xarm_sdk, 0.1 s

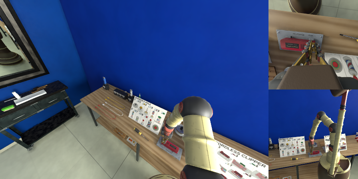R 439 -175 85, -1 0 -100, 58 81 0, 8. Base. Camera 63 175 1014, 80 -13 -59, -16 -99 0
arm.set_servo_cartesian([439.0, -174.7, 84.5, -179.9, -0.4, 144.3])
arm.set_gripper_position(50)
base.move(0.0, 0.0, 0.0)

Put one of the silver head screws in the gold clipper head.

arm.set_servo_cartesian([438.5, -175.0, 80.1, -179.9, -0.4, 144.3])
arm.set_gripper_position(0)
base.move(0.1, 0.1, 0.0)
